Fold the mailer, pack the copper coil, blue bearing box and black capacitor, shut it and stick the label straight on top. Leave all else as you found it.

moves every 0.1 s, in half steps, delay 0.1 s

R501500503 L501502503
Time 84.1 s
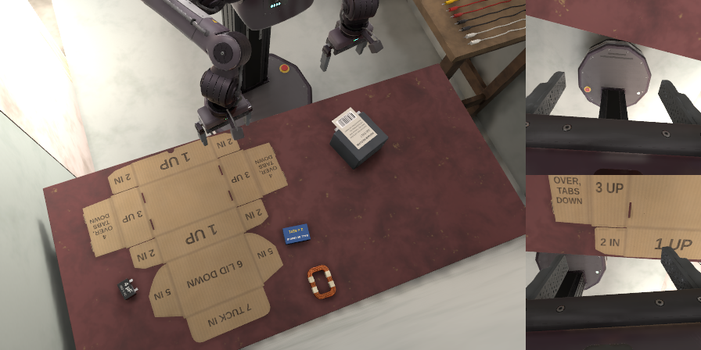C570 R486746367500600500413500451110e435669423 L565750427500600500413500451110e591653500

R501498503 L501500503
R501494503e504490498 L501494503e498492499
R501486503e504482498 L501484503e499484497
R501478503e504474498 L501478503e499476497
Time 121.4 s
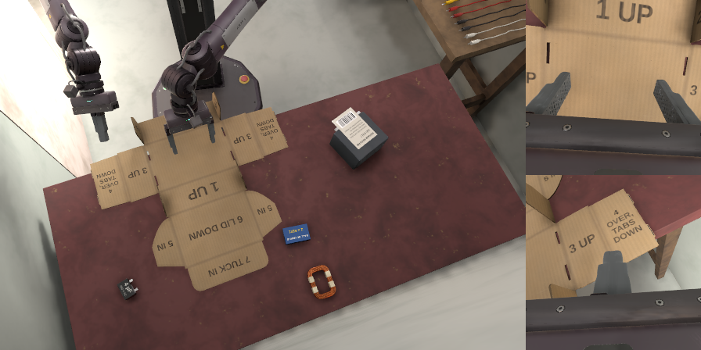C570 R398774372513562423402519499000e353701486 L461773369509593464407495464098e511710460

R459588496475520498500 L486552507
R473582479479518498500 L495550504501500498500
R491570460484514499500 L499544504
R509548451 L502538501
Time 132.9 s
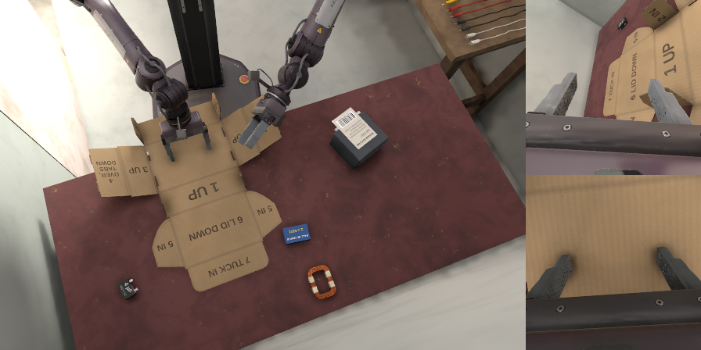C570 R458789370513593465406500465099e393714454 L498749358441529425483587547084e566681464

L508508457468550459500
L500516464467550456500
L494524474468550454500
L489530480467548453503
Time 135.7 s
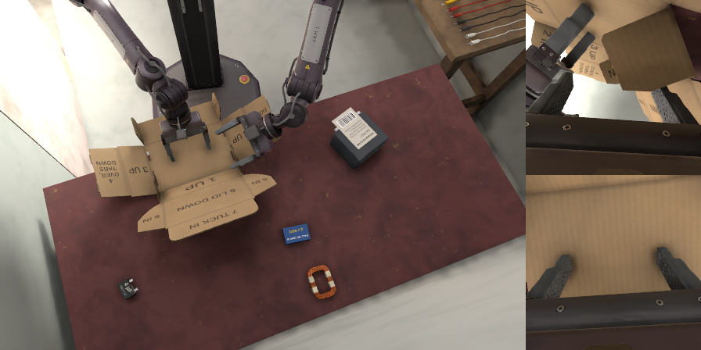C570 R458789370513593465406500465099e393714454 L483768366414544473540523411092e547678439

L479518559
L482522548
L490520529
L497516512
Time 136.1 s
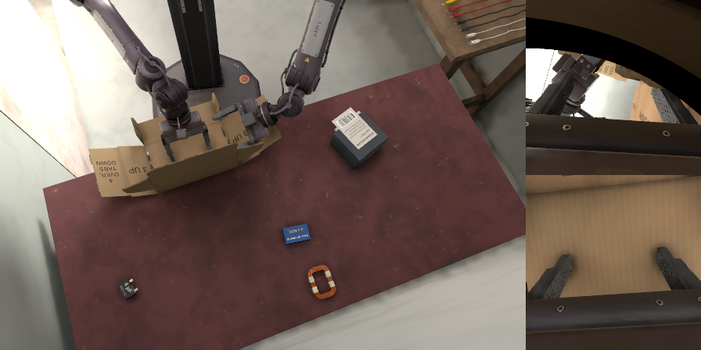C570 R458789370513593465406500465099e393714454 L479768376411539476535524410091e551680443

hold
L499514504
hold
L497514505
L493514503
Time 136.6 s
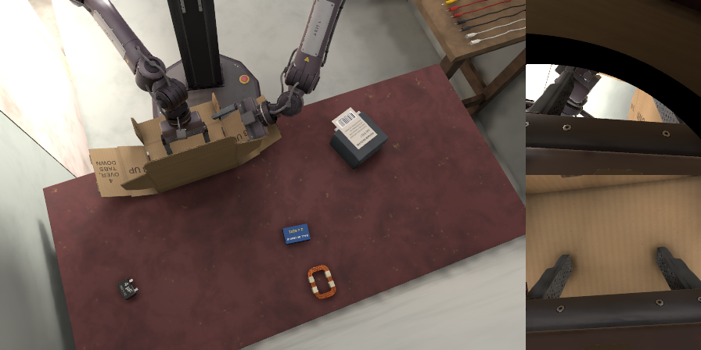C570 R458789370513593465406500465099e393714454 L479768376411539476535524409091e551680443

hold
hold
hold
R489490519499488504495
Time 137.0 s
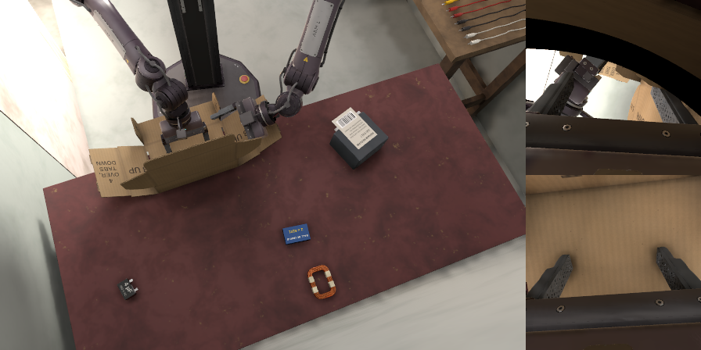C570 R458789370513593465406500465099e393714454 L479769376411539476535524410091e551680443

R479456541498474511484
R472432559493458514500
R464440577489446519472
R455462583485438519500e393472522
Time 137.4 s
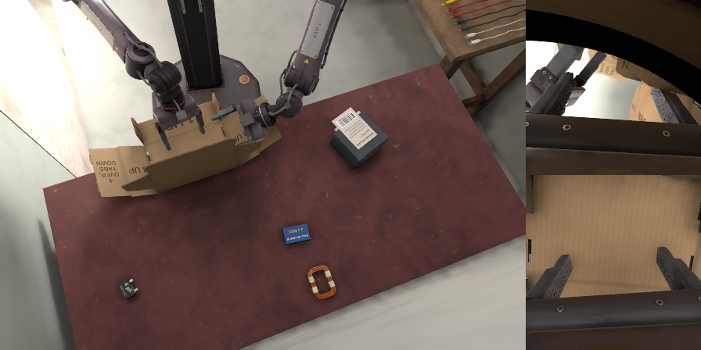C570 R453779380514593465418491444096e384714460 L478768375411539476535524409091e551680443

R452484581478434514474e377454511
R453506577473434511500e375436499
R457522570468436507495e391430493
R468530551462440503500e424442494
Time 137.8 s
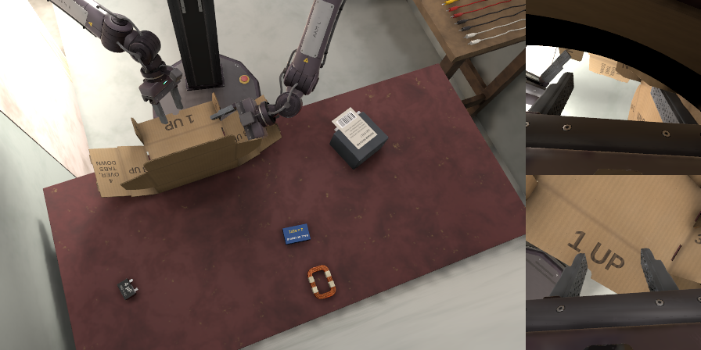C570 R443777397523587457456470416058e358705462 L478769376411539476535524409091e551680443

R479532531457444502496
R487532520456446501500
R491534513456448501497
R493534510454450500500
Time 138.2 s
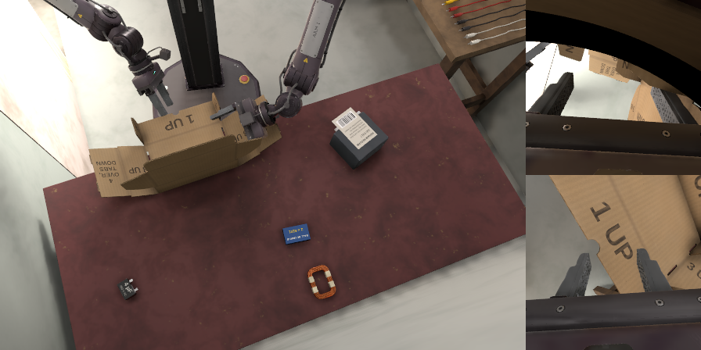C570 R439784403543572445493442419051e346695462 L478769376411539476535524409091e551680443

R498532506455452498500
R505532489461458497500
R514530469470466499500
R520522456483480500500
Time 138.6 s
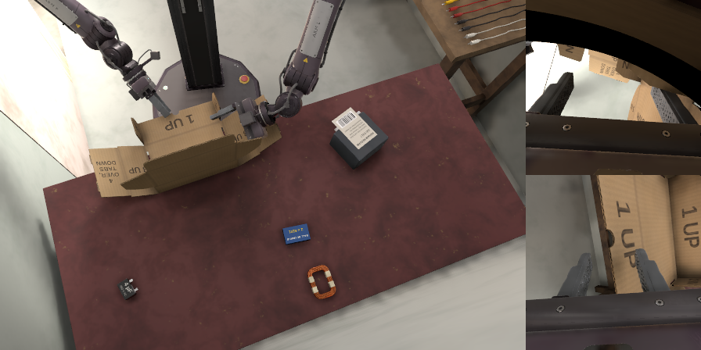C570 R438791402563553443517420443051e348697461 L478769376411539476535524409091e551680443

R519514457496492499497
R511508473500500500497
R503504492500502500497
R500502500500500500500
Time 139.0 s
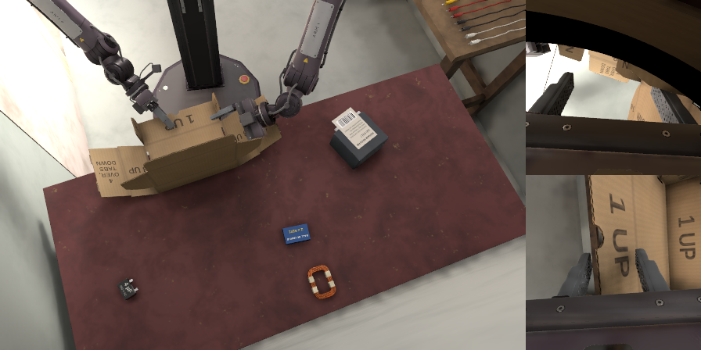C570 R442793394566551445520417448051e354700457 L478769376411539476535524409091e551680443

hold
hold
R501502503
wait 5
R501502498
hold
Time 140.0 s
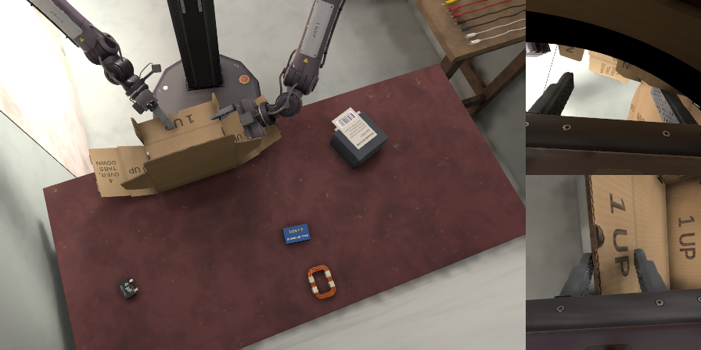C570 R442793395566551445520417448048e354700457 L478769376411539476535524409091e551680443

hold
hold
R497498508502500501477
R494492513504500501460
